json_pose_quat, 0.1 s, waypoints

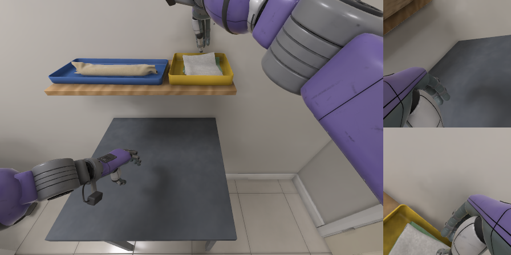R 745 -32 398, 13 -11 -98, 99 1 13, 20, tips 15 29 124, 21 65 126, 4 65 125, -13 65 121. L 424 214 88, 13 -6 -99, -90 42 -14, 59, tips 15 -10 124, 21 -84 126, 4 -84 125, -13 -85 121. Base. Head 0 45. Camera 166 0 561, 71 0 -70, 0 -100 0
{"right": {"position": [0.745, -0.032, 0.398], "rotation": [0.086, 0.705, 0.704, 0.005], "gripper": 0.020, "thumb": [0.015, 0.029, 0.124], "index": [0.021, 0.065, 0.126], "middle": [0.004, 0.065, 0.125], "ring": [-0.013, 0.065, 0.121]}, "left": {"position": [0.424, 0.214, 0.088], "rotation": [0.038, -0.536, 0.841, -0.061], "gripper": 0.059, "thumb": [0.015, -0.010, 0.124], "index": [0.021, -0.084, 0.126], "middle": [0.004, -0.084, 0.125], "ring": [-0.013, -0.085, 0.121]}, "base": [0.000, 0.000, 0.000], "head": [-0.001, 0.780]}

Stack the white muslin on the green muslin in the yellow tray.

{"right": {"position": [0.735, -0.032, 0.427], "rotation": [0.075, 0.701, 0.706, 0.066], "index": [0.021, 0.065, 0.125]}, "left": {"rotation": [0.039, -0.534, 0.843, -0.058], "gripper": 0.060, "middle": [0.004, -0.085, 0.125]}, "head": [0.000, 0.772]}
